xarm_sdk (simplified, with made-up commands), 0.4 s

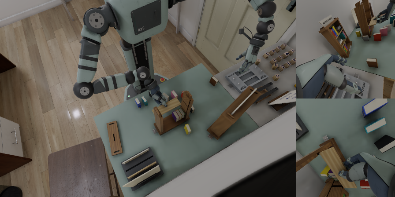R 430 -81 93, 96 24 -11, -11 2 -99, 1, tips 12 33 104, 21 46 105, 6 47 105, -9 32 49. L 440 365 140, -17 -25 -95, -82 58 -1, 75, tips 13 5 105, 20 -83 105, 5 -84 105, -8 -34 55. Base. Camera 744 -269 891, -44 14 -89, 47 88 -9
right.set_servo_cartesian([429.7, -81.0, 93.3, -96.1, 2.8, -76.2])
right.set_gripper_position(9)
right.move_thumb(12.4, 32.7, 104.5)
right.move_index(20.6, 45.7, 105.5)
right.move_middle(5.5, 46.6, 105.1)
right.move_ring(-8.8, 32.3, 48.9)
left.set_servo_cartesian([439.7, 364.6, 140.4, -179.7, -17.8, -125.5])
left.set_gripper_position(796)
left.move_thumb(12.9, 4.5, 104.8)
left.move_index(20.0, -83.3, 105.4)
left.move_middle(5.3, -83.7, 105.4)
left.move_ring(-8.1, -33.9, 55.2)
base.move(0.0, 0.0, 0.0)

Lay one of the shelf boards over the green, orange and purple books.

right.set_servo_cartesian([436.7, -80.0, 94.0, -95.9, 2.8, -76.1])
right.set_gripper_position(0)
right.move_thumb(14.3, 47.6, 98.6)
right.move_index(18.2, 37.5, 102.1)
right.move_middle(4.7, 40.3, 101.8)
right.move_ring(-8.8, 32.2, 48.9)
left.set_servo_cartesian([439.8, 364.6, 140.4, -179.7, -17.8, -125.5])
left.set_gripper_position(798)
left.move_thumb(12.8, 4.5, 104.8)
left.move_index(19.3, -82.9, 105.0)
left.move_middle(4.5, -84.1, 105.8)
left.move_ring(-8.1, -33.7, 54.9)
base.move(-0.1, 0.0, 0.0)
